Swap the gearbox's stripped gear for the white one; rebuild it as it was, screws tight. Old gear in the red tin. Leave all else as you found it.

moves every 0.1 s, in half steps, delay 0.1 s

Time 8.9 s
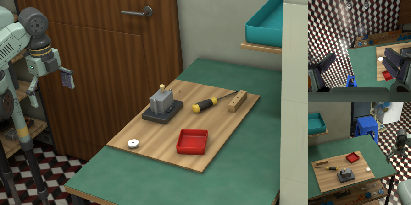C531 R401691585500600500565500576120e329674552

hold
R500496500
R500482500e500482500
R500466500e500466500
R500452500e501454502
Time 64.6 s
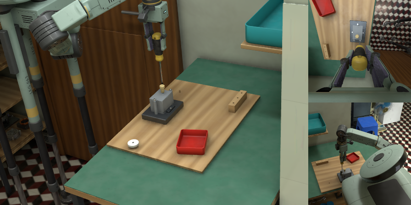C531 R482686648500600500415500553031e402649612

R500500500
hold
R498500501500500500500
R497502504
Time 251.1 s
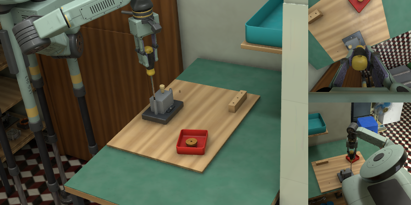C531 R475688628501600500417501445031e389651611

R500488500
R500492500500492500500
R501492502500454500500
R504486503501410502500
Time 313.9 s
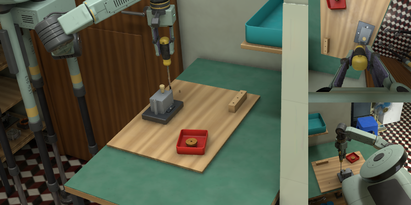C531 R488688643500600501406500535031e406651612

R502506499500504500500
hold
hold
R500498500
R500490500
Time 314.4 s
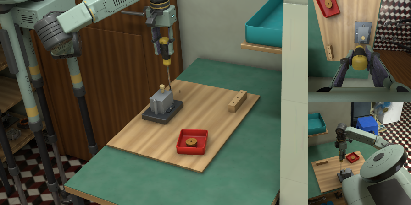C531 R488688643500600501412500547031e406650612

R500486500
R498490501499492498500
R500496500499450498500e517526489
R505500497500404500500
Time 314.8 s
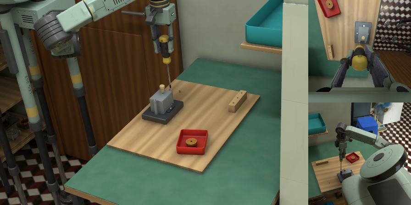C531 R488686643500600500411500545031e406650613

R506500499500380500500
R506500503498376501500e528534489
R506500503498378501500e520520496
R505500502500376500500e509504500
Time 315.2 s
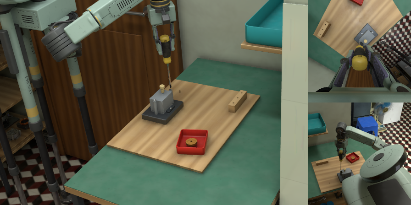C531 R489686643501600500405501470031e412659609

R504500500500376500500e501496502
R502500503499376498500e503500501
R501500506499376498500e504502500
R500500504500376500500e504502500
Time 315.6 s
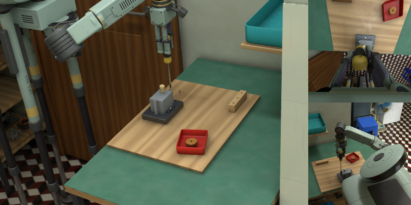C531 R490686643500600500463500407031e413659609

R500498504500374500500e504498503
R498500505500378500500e501498502
R498500505500374500500e503500501
R497500504500376500500e500498500
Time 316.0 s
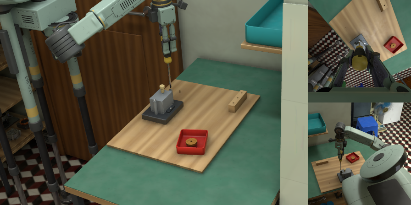C531 R490686644500600500549500413031e414660609

R497500504500376500500e497494502
R497498502500376500500e496496500
R496500500500374500500e497502499
R496500500500374500500e496504497
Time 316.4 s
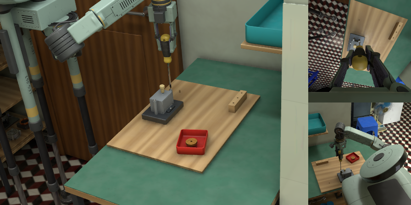C531 R489686645500600500599500483031e413659609

R491500500499376498500e498506497
R492498498499376498500e495500498
R496500497498378501500e494494501
R498500497498386501500e502504499
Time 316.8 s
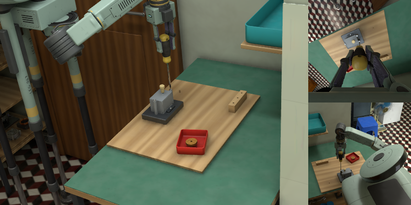C531 R488686645501600500573499568031e412660608

R499500498500424500500
R500500500500468500500
hold
hold
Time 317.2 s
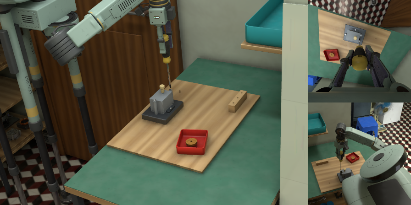C531 R488687644500600500527500596031e413661608

R499502498
R497506499
R498510501
R501510502500508500500
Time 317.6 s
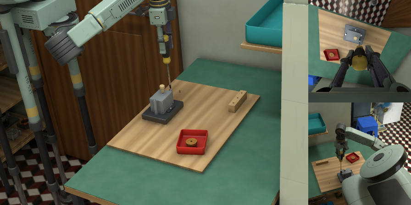C531 R487687644500600500527500596031e413662608

R501508502500550500500
R501506502502594499500e476458514
R501508502502618499500
R505508504500622500500
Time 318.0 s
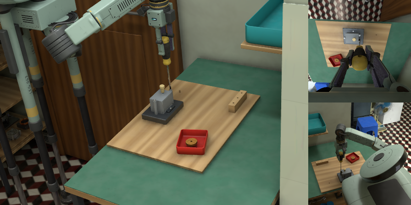C531 R488688645500600500558500582031e410658609

R507508501501626502500e496474514
R507508501501628502500e507502501
R507508501500628500500e509512495
R506508499500624500500e504502500
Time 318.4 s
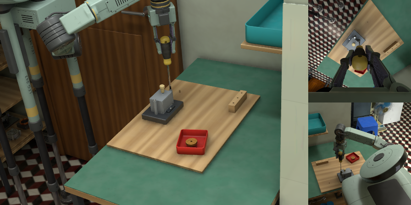C531 R489688645500600500600500507031e408652612

R506508499500624500500e500500500
R503508494502624499500e503508496
R503508494502628499500e500508496
R504508491503626501500e499502498
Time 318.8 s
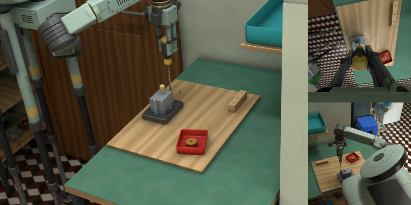C531 R490688645500600500568499427031e409652612

R503508494501624502500e501504497
R500508496500626500500e496500500
R497508495500626500500e491498500
R498508497500626500500e494504497
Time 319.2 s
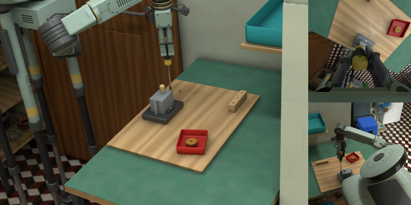C531 R490688643500600500486500401031e409652612

R496508497500626500500e497506495
R496506497500624500500e495500498
R494506497502626499500e494504497
R496506500500624500500e491498500
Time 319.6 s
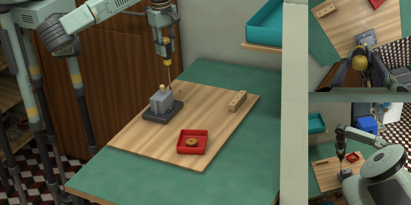C531 R489689643500600500414500450031e407652612

R497506502500626500500e492494502
R497506502500616500500e491490505
R498506501500574500500
hold
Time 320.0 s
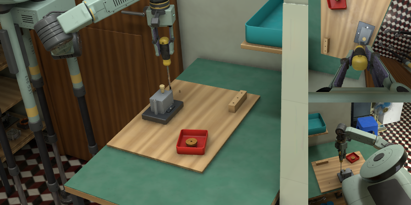C531 R488689643500600500406500534031e406650612

R500506500500506500500
hold
hold
R502498499
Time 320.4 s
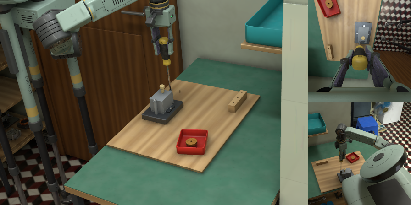C531 R488689643500600500411501546031e405649613

R502490499
R500486500
R500490500500492500500
R502496499500450500500e517528486
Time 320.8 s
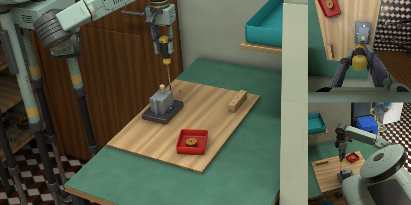C531 R488687643500600500411500546031e405649613

R505500497500404500500
R507502496500380500500
R506500499500376500500
R505500502500378500500e519524494
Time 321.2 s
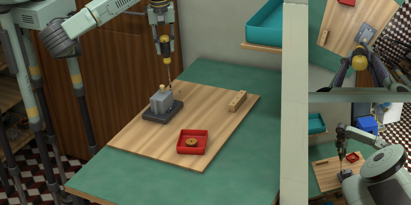C531 R489687642500600500400500490031e410657610

R506500503500374500500e509504500
R503498505497376499500e505498502
R502498503499378498500e504496503
R504500503500378500500e504498503
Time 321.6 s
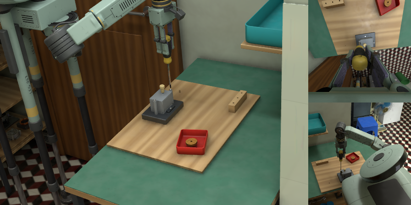C531 R490687643500600500445500416031e413660609

R502500503500374500500e507502501
R501500506500374500500e503498501
R499500507500376500500e503500501
R498500505500376500500e503502501
